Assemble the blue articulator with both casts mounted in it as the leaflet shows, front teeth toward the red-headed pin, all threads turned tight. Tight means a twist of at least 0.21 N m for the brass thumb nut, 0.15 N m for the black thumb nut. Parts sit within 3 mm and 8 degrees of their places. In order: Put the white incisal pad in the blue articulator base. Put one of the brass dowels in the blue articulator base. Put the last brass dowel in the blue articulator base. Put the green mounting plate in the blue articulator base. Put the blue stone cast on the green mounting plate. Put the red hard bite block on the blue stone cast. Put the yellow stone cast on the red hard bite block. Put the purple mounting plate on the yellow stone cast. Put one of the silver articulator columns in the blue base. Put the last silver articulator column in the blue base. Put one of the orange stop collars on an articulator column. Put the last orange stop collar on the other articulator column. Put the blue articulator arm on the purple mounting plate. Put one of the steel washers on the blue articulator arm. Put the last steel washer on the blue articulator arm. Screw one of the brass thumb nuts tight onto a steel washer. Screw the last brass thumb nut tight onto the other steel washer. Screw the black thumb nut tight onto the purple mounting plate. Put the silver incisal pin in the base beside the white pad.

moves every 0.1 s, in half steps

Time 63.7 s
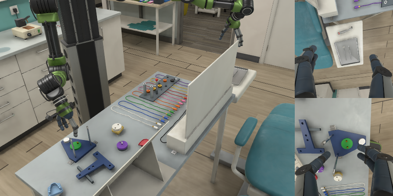C533 R411687477501600500423501564067t500457645i512541647m488541647e377661567 L630650644499600500435499576126t500575645i512426647m488426647e557574639

R491410410501518502500
R489430393500518500500
R488456376500518500500
R486476364500520500500
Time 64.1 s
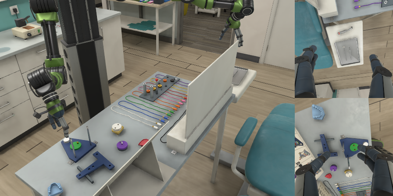C533 R410673459500600500431500572067t500457645i512542647m488542646e381655548 L630650644499600500435499576126t500575645i512426647m488426647e557574639

R487500360500520500500
R488520364497520500500
R489544380497518500500
R489564399497516500500
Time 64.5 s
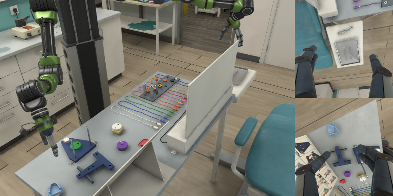C533 R408676434500600501440499580067t500457645i512542647m488542646e382644530 L630650644499600500435499576126t500575645i512426647m488426647e557574639

R490590421497516500500
R492608438497516500500
R494618460497514500500
R496614477497510500500
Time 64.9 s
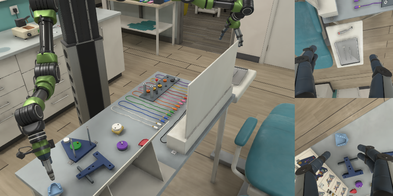C533 R407691422500600502448499585067t500457646i512542647m488542646e383637521 L630650644499600500435499576126t500575645i512426647m488426647e557574639

R498596491496506501500
R497570500
R498540504497502500500
hold
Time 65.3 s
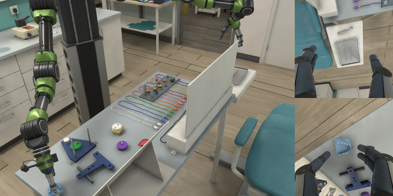C533 R406707420500600500451500587067t500457646i512542647m488542646e384635519 L630650644499600500435499576126t500575645i512426647m488426647e557574639

hold
hold
hold
hold
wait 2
